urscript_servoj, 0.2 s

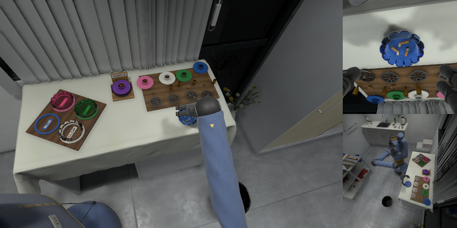R joints 116 45 -95 93 -72 13 14, 906 -224 1037, 39 31 -87, -63 78 0, 135, tips 0 -79 176, 15 78 178, -15 78 178. Torso joints 460. Base. Camera 361 -397 1908, 45 25 -86, 58 -81 7
servoj([2.0229, 0.7902, -1.6590, 1.6278, -1.2641, 0.2256, 0.2488])
rq_move(30)
set_thumb([0.000, -0.079, 0.176])
set_index([0.015, 0.078, 0.178])
set_middle([-0.015, 0.078, 0.178])
set_torso([0.460])
set_base([0.000, 0.000, 0.0000])

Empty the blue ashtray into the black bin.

rq_move(28)
set_base([0.000, 0.000, 0.0004])
